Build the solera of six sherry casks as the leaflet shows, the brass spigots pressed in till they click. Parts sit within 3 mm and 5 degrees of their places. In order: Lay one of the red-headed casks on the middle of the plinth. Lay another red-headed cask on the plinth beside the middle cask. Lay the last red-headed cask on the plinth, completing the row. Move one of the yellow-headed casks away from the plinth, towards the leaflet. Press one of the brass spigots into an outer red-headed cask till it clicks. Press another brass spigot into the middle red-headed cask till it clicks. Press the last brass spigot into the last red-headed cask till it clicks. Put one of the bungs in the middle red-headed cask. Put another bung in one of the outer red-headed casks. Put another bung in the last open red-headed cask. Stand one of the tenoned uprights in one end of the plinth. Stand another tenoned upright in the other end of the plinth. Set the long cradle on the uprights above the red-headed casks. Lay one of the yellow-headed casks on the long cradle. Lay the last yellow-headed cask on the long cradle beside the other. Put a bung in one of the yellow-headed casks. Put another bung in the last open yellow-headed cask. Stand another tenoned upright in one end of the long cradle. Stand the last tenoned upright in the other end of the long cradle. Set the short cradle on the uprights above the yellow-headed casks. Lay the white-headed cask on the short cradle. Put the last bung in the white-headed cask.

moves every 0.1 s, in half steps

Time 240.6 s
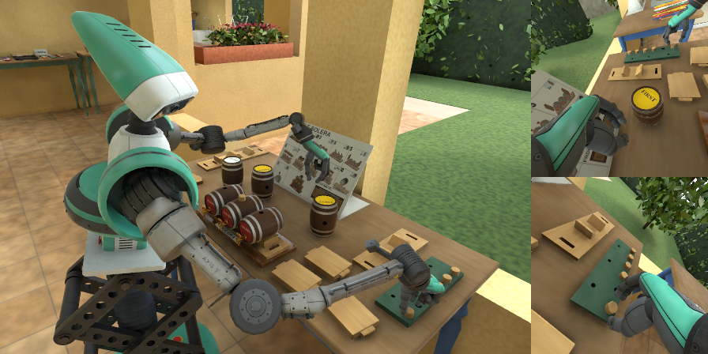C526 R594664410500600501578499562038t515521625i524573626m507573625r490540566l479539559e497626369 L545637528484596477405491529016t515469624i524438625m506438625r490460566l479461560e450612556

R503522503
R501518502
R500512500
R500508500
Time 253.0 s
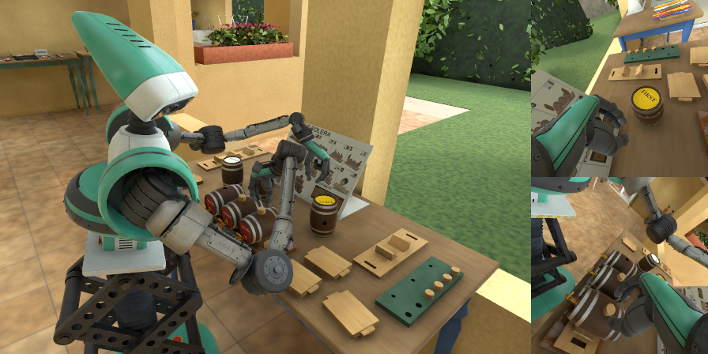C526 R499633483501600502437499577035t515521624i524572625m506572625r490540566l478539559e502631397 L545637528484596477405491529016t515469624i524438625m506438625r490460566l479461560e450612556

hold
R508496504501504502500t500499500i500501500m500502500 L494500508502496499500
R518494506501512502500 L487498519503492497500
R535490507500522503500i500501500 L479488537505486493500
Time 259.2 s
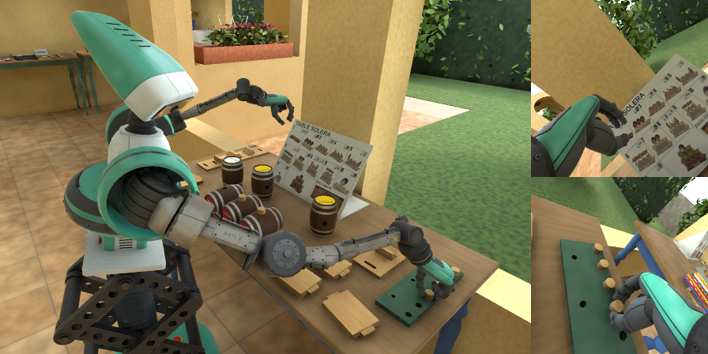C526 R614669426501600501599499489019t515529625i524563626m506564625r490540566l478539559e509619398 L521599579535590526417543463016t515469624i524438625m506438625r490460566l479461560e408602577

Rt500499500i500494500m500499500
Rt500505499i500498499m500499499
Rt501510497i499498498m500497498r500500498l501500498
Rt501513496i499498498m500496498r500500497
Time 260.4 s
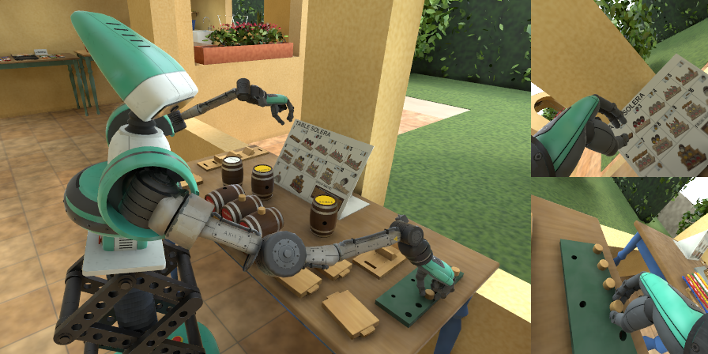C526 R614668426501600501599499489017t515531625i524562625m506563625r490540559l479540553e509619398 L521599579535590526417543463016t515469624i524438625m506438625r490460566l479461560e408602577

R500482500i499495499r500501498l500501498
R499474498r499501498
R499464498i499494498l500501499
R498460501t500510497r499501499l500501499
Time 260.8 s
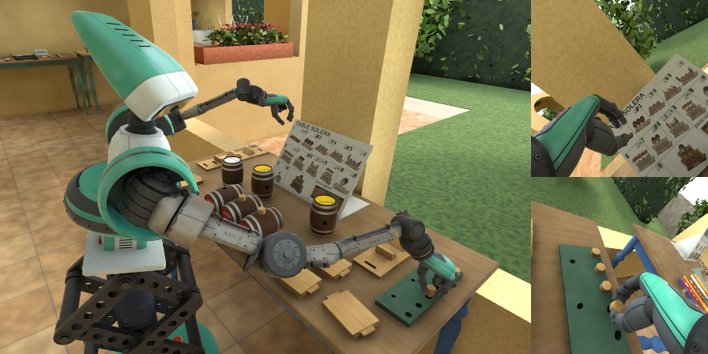C526 R614663426501600501599499489017t515531624i523562626m506563625r490542557l478541552e509618397 L521599579535590526417543463016t515469624i524438625m506438625r490460566l479461560e408602577

R498464501t500511497r500502499
R500474500m500495498
R500484500t501511497
hold
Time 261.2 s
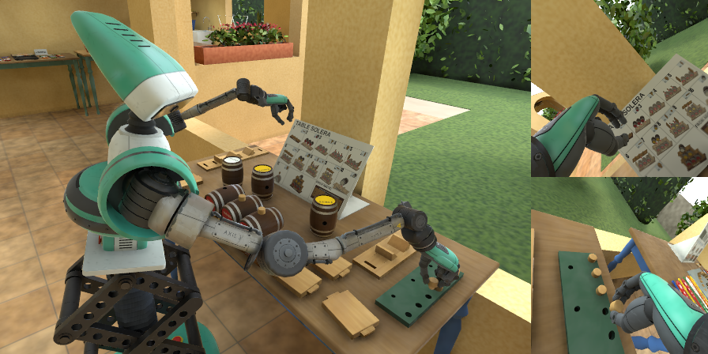C526 R614658426501600501599499489016t515531624i524562625m506563625r490543556l478542551e510616396 L520599579535590526417543463016t515469624i524438625m506438625r490460566l479461560e408602577

hold
hold
hold
R491496511500496500500
R479490525500492500500
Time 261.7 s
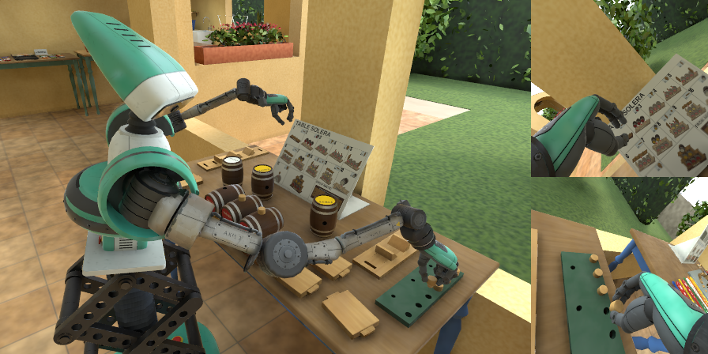C526 R613657428501600501600499491016t515531624i524562625m506563625r490543556l478542551e510617396 L521599579535590526417543463016t515469624i524438625m506438625r490460566l479461560e408602577

R461482546500488503500e491516484
R444472561500482503500e489520478
R429466568501478502500e486524475
R421462567501474502500
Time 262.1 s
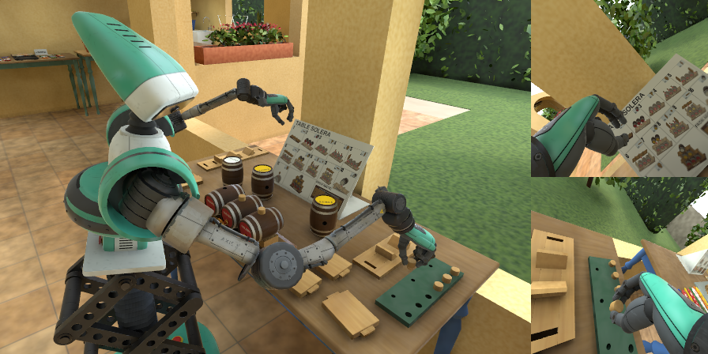C526 R601651440501600502600499504016t515531624i524562625m506563625r490543556l478542551e507621392 L521599579535590526417543463016t515469624i524438625m506438625r490460566l479461560e408602577

R415464570501472502500
R414466568501472502500
R412470569503472503500
R414470568501472504500
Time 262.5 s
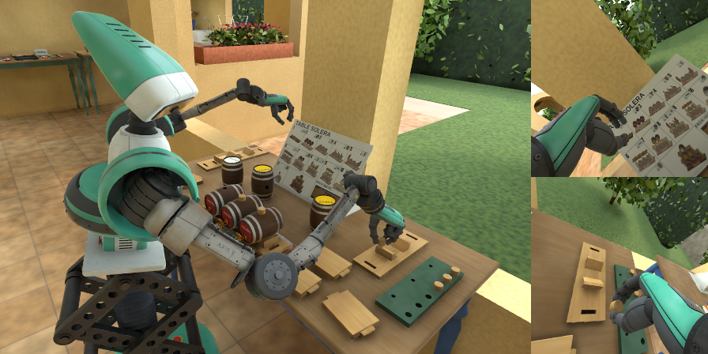C526 R583644454500600502597499523016t515531624i524562625m506563625r490543556l478542551e504626389 L521599579535590526417543463016t515469624i524438625m506438625r490460566l479461560e408602577

R411472568501472504500
R411472568501472502500
R408476568501472502500
R408476565500472503500
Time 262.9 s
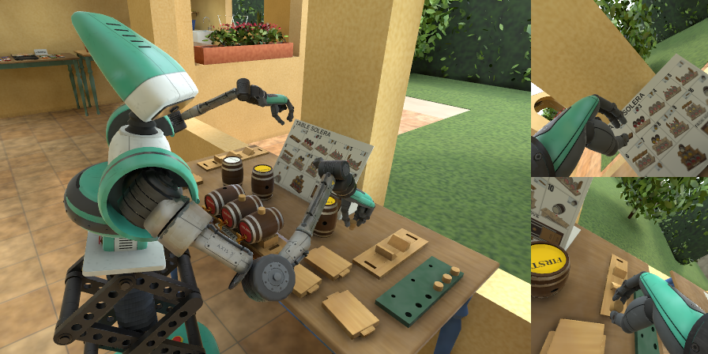C526 R564639468499600502591500542016t515531624i524562625m506563625r490543556l478542551e503628390 L520599579535590526417543463016t515469624i524438625m506438625r490460566l479461560e408602577

R407478563501472504500e499502517
R405478565503470503500e501502520
R406478562501470502500
R404480560501472502500
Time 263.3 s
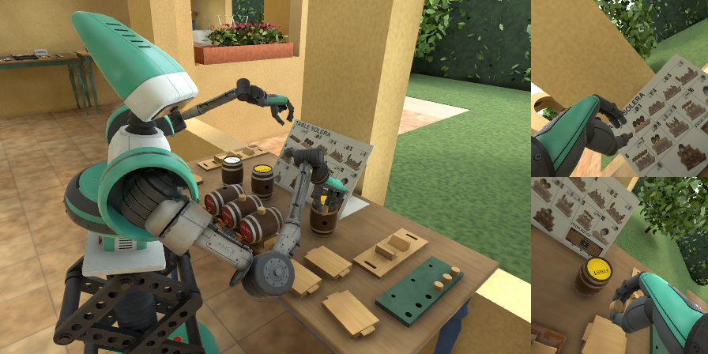C526 R545635481498600502580500560016t515531624i524562625m506563625r490543556l478542551e503629394 L520599579535590526417543463016t515469624i524438625m506438625r490460566l479461560e408602577

R404478560501472502500
R404480560500470500500
R403482559500470500500
R403484556500470500500t502512497
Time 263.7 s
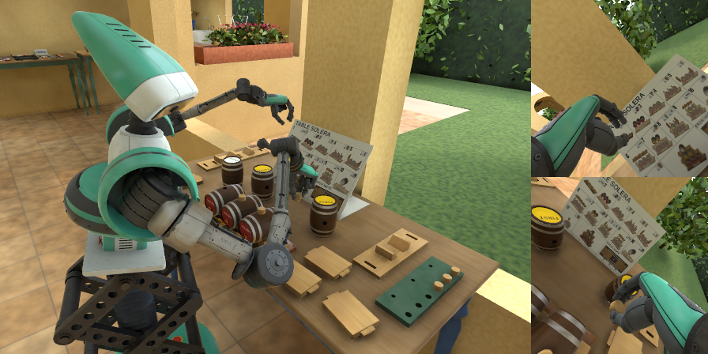C526 R525631494498600502566500575016t515531624i524562625m506563625r490543556l478542551e503630402 L520599579535590526417543463016t515469624i524438625m506438625r490460566l479461560e408602577

R402484554498470501500
R399486554500470500500
R399486554501470502500e502486543
R401488553500470500500e517462533
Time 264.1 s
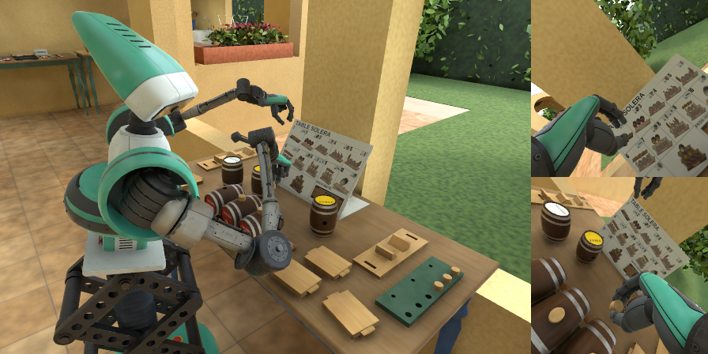C526 R504628505498600501548500588016t515531624i524562625m506563625r490543556l478542551e502630412 L520599579535590526417543463016t515469624i524438625m506438625r490460566l479461560e408602577

R401488550502470499500e529444528
R400492549502470499500e521450537
R400494549502470499500e502472551
R398496550502470499500e485488560
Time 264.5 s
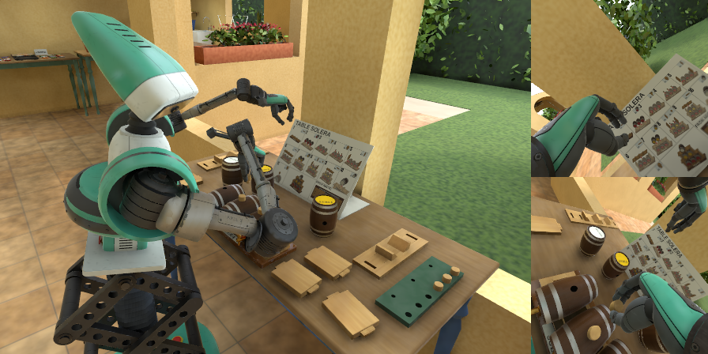C526 R483627515500600501528499596016t515531624i524562625m506563625r490543556l478542551e506620421 L521599579535590526417543463016t515469624i524438625m506438625r490460566l479461560e408602577

R401504547502470499500e480496557
R412514541502472499500
R435524529502480499500
R457530518502486499500
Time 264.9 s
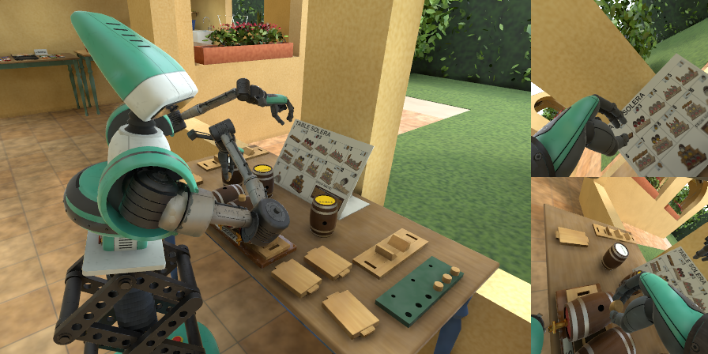C526 R467631523501600501511499599016t516531624i524562625m506563625r490543556l478542551e502620431 L520599579535590526417543463016t515469624i524438625m506438625r490460566l479461560e408602577

R481528508
R494524502
R502516499
hold
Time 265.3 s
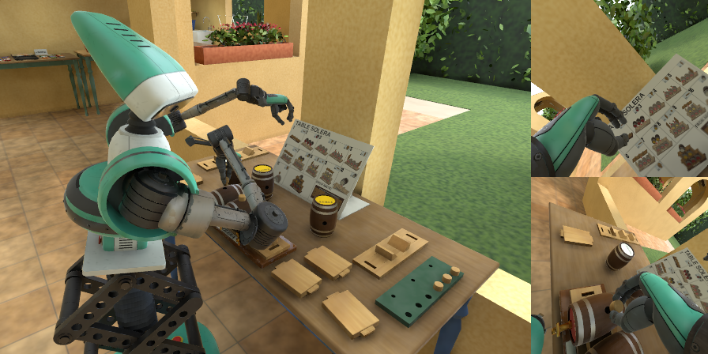C526 R465635524501600501509499600016t516531624i524562625m506563625r490543556l478542551e500622431 L521599579535590526417543463016t515469624i524438625m506438625r490460566l479461560e408602577

R500502500
hold
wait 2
R499500498
R497502497500500503500
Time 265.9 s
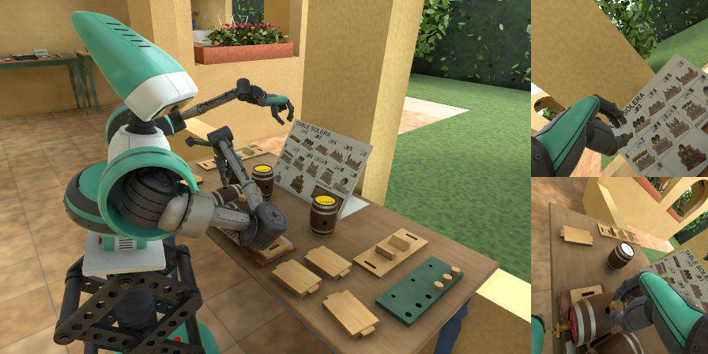C526 R465636524501600501509499600016t516531624i524562625m506563625r490543556l478542551e500623430 L520599579535590526417543463016t515469624i524438625m506438625r490460566l479461560e408602577

R497508497
R497510497501500502500
R497512497501500502500
R497510497
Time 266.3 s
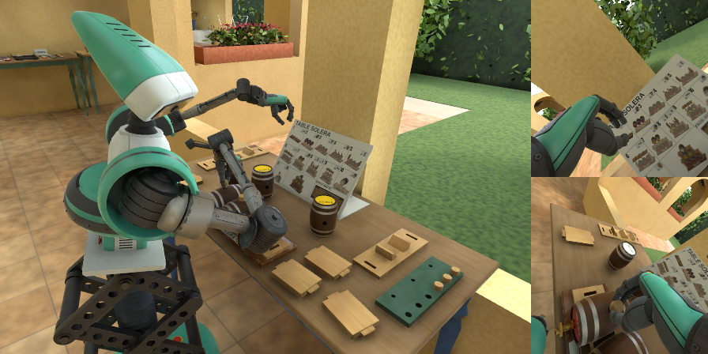C526 R464638523499600502509498600016t516531624i524562625m506563625r490543556l478542551e500624429 L520599579535590526417543463016t515469624i524438625m506438625r490460566l479461560e408602577

R499508498
R500506500
R500504500
hold
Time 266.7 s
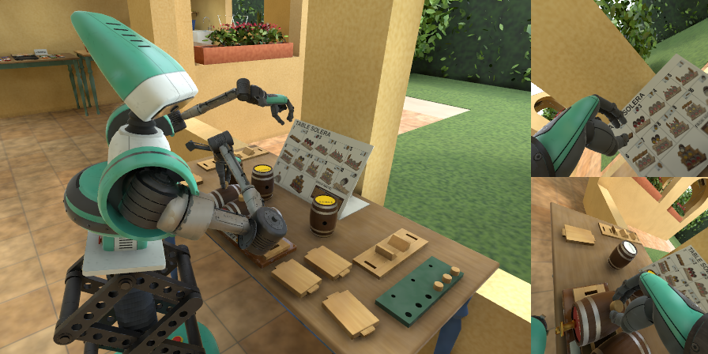C526 R464639523499600502509498600016t516531624i524562625m506563625r490543556l478542551e500625428 L520599579535590526417543463016t515469624i524438625m506438625r490460566l479461560e408602577

hold
Rt500511497m500495499
R500500500
hold
hold
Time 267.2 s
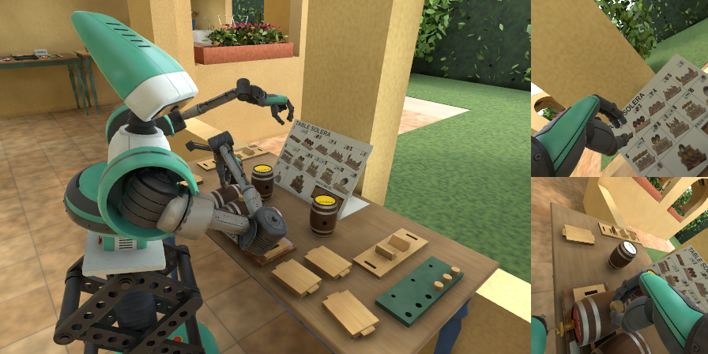C526 R465639523499600502509498600016t515531624i524562625m506563626r490543556l478542551e500625428 L520599579535590526417543463016t515469624i524438625m506438625r490460566l479461560e408602577

R499500498
hold
R497504500
R498508501
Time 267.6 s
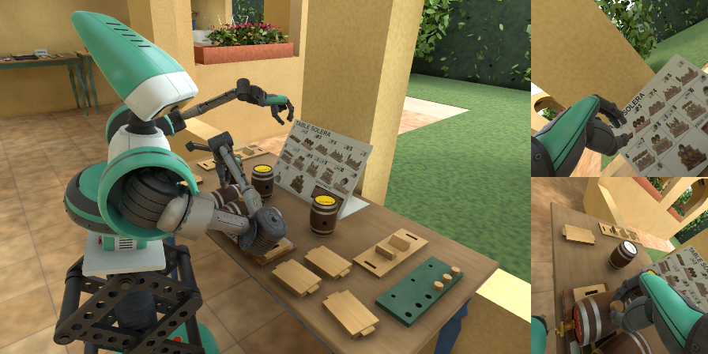C526 R464640523499600502509498600016t515531624i524562625m506563626r490543556l478542551e500625428 L521599579535590526417543463016t515469624i524438625m506438625r490460566l479461560e408602577

R500510500
R500508500t501508498i500496499m500496498
Rt500503499i500499499m500498499
Rt500499500i500501500m500501500
